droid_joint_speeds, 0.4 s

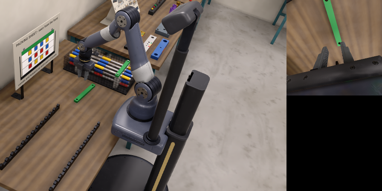R joints 10 37 98 0 45 84, 469 -73 955, 0 0 -100, -100 8 0, 33. Torso joints 573. Base. Camera -186 1260 2137, 16 -75 -64, -91 -36 21

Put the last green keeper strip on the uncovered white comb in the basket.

[0.01, 0.43, 0.08, 0.00, -0.50, -0.03, 0.63, 0.000, 0.000, 0.000, 0.000]
